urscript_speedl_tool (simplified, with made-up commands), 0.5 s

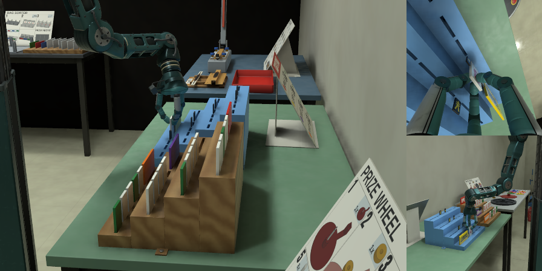R -103 444 1587, -2 100 6, -40 -6 92, 8, tips 0 -13 152, 11 6 151, -10 6 152. Base. Camera 519, 0 30 95, 100 1 0

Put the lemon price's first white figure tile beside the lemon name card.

speedl(in_tool([0.000, -0.001, 0.022, 0.00, 0.00, 0.00]), a=5)
rq_move(234)
set_thumb([0.000, -0.012, 0.003])
set_index([0.020, 0.011, 0.009])
set_middle([-0.014, 0.007, 0.005])
set_base([0.000, 0.000, 0.000])
